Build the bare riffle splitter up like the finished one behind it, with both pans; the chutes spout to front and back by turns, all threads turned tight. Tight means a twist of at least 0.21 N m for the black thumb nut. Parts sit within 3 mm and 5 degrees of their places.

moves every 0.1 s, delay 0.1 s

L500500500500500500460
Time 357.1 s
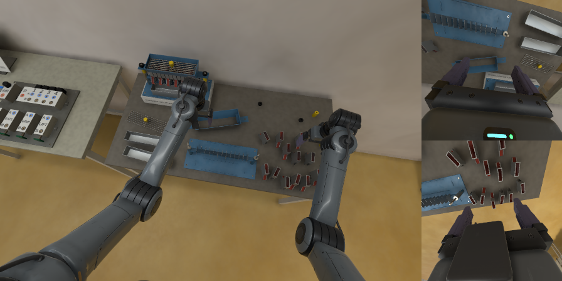C569 R606690316500600500599500484094e573642232 L488684340500600500401500516094e454638257

L493502498501502500460
L483506496504505499460
L471511492504508499460
L460514488502512499460
L454516486501514500465
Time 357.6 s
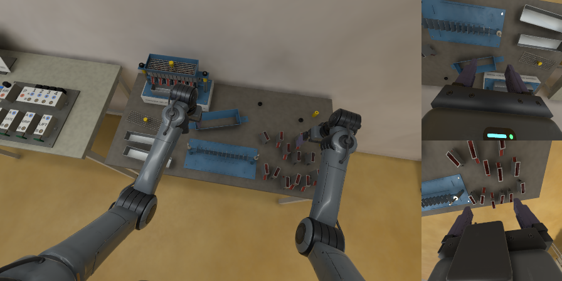C569 R606690316500600500599500484094e573642232 L476688337502600504404500528048e448644249

L452517485500514501500
L452517485498513502500
L452516485497513502500
L452516484497514501500
L452516484498514501500
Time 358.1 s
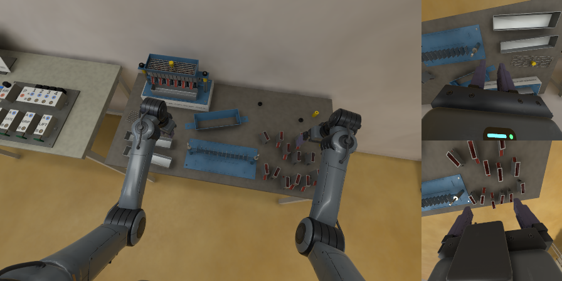C569 R606690316500600500599500484094e573642232 L449697328501600501415500552028e441649238

L452517485499514501500
L452517486500514500500
L452516486500514500500
L452516485500514501500
L452516485500513501500
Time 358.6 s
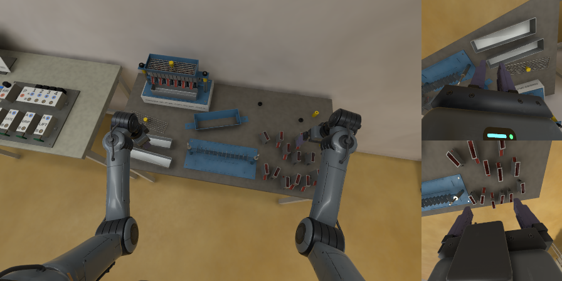C569 R606690316500600500599500484094e573642232 L425705321500600500430500571028e437650232

L453517485500513500500
L452516486500514500500
L452516485500514500500
L452516485500514500500
L452516485500513501500
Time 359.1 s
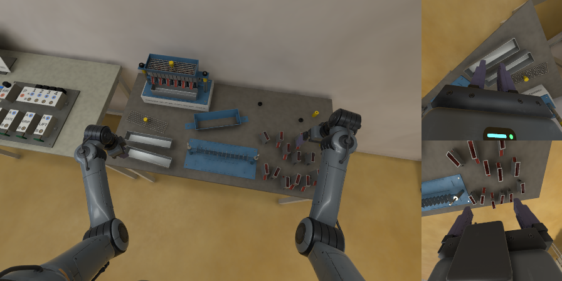C569 R606690316500600500599500484094e573642232 L396715311501600500454500589028e427650230

L452516486500513501500
L452516485500514500500
L453516485500514500500
L454515486500513500500
L461513488500511500500
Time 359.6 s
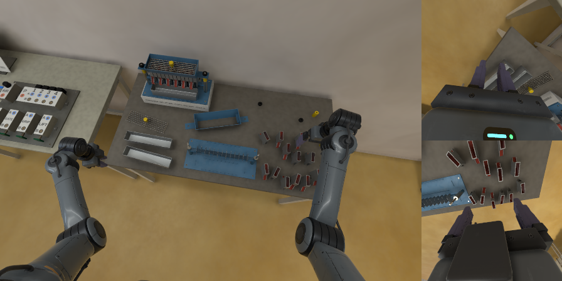C569 R606690316500600500599500484094e573642232 L372723304500600500476500597028e414648230

L472509492501508500500
L484505495500505500500
L494502498
hold
hold
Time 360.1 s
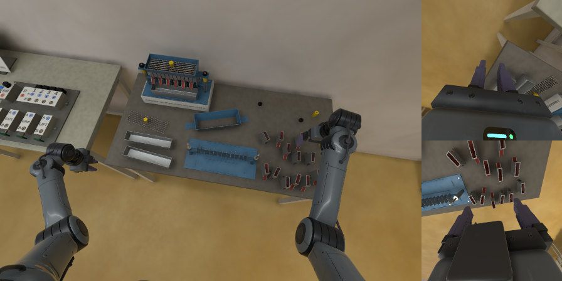C569 R606690316500600500599500484094e573642232 L362727301501600500487500599028e404644231

hold
B501499495
B502496481
B504493464
B506490450
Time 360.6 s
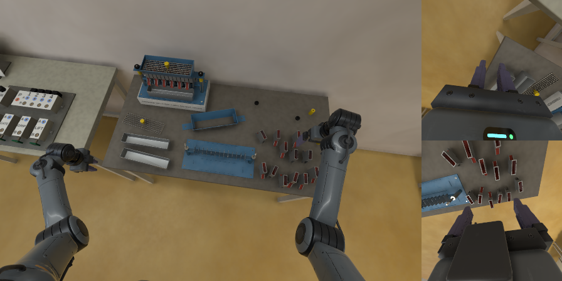C569 R612692314500600500598500480094e576643232 L367728309500600500491500600028e407645238

L501500500 B507488441
B507487437
B506487440
B505489449
B504493462
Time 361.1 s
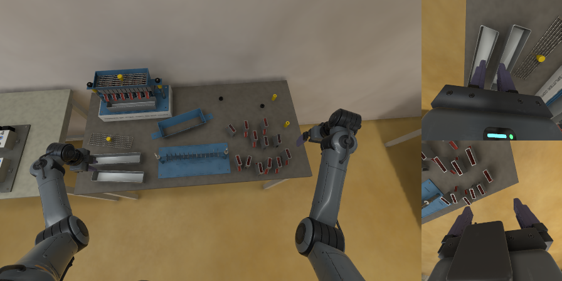C569 R610688314500600500598500480094e573640231 L365725309501600499491501600028e404642238

B502496479
hold
hold
hold
hold
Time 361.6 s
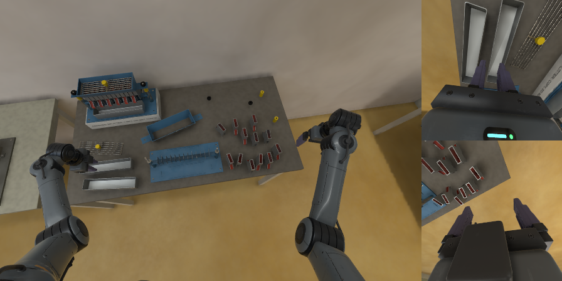C568 R606687318500600500599500484094e572639234 L361723304500600500487501599028e403641235

hold
hold
hold
R500502500 L500502500
R500508500e500508500 L500508500e500508500
R500516500e500517500 L500516500e500517500
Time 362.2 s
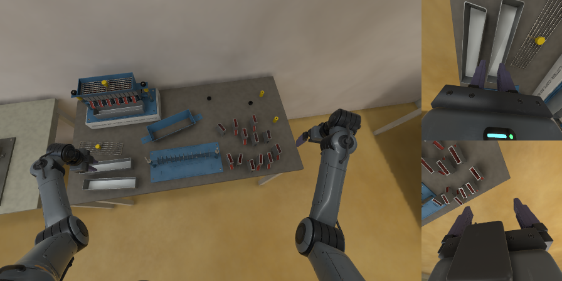C568 R606689318500600500599500484094e572640234 L361725304500600500487500599028e403642235

R500523499e500522500 L500523499e500521500
R500526500e500521500 L500526500e498520501
R500524500e500521500 L500524500e498520500
R500520500e500521500 L500520500e500521500
R500520500e500521500 L500520500e501521500
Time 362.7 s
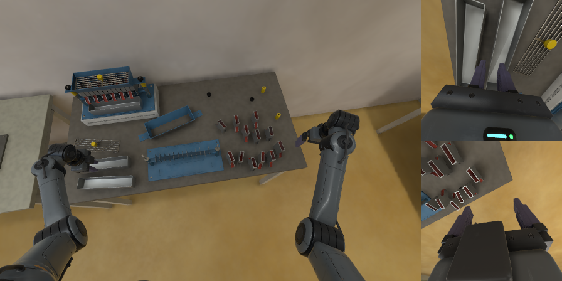C569 R608694319500600500599500483094e574645235 L363731306500600500488501599028e404646237

R500520500e500520500 L500520500e501521500
R500515500e500520500 L500515500e502521499
R500506500e500513500 Le502514499
L500501500
hold
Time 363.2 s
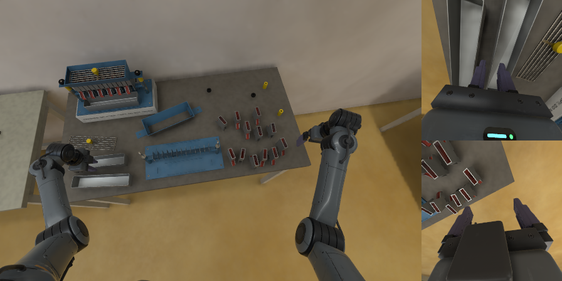C569 R605690317500600500599500483094e570642233 L360726304500600500488500599028e401644234

hold
hold
L500508500
L500515501
L500519500
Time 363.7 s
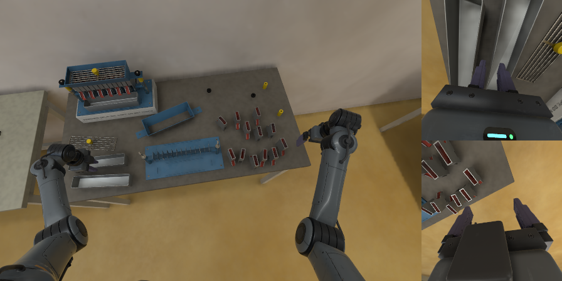C569 R604690317500600500599500483094e570642233 L359729304501600499488501599028e401644235

L500520500
L500518500
L500515500
L500509499
hold
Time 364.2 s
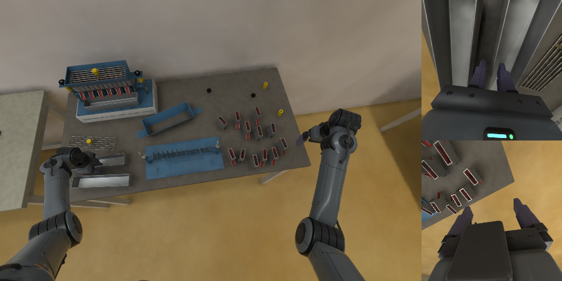C569 R604690317500600500599500483094e570642233 L360739304501600499488501599028e398641238

hold
L500500501500500501472
hold
hold
hold
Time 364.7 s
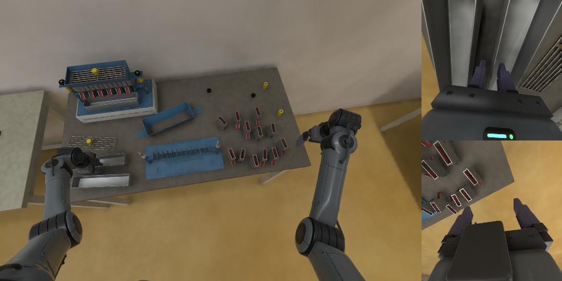C569 R604690317500600500599500483094e570642233 L359739304500600500488500599022e398641238

hold
hold
L500498500
L500488500
L500476500
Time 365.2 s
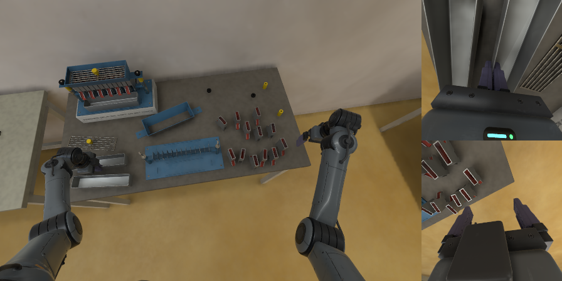C569 R605690317500600500599500483094e570642233 L360737304500600499488500599007e398642237

L501468498501500499500
L505466493
L512475480e526514481
L521487467499500500500e534516473
L530496462e537515469
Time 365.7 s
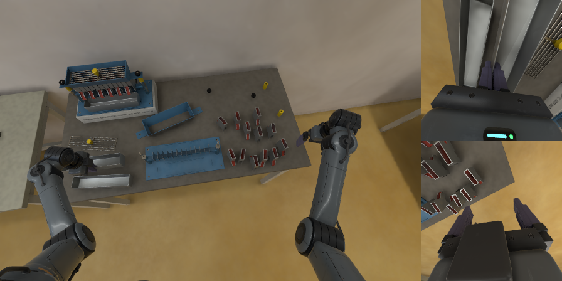C569 R604690317500600500599500483094e570642233 L365722296500600500488500599007e409648227

L536499468
L543500482
L550500494500499500500
L554501500
L554501501
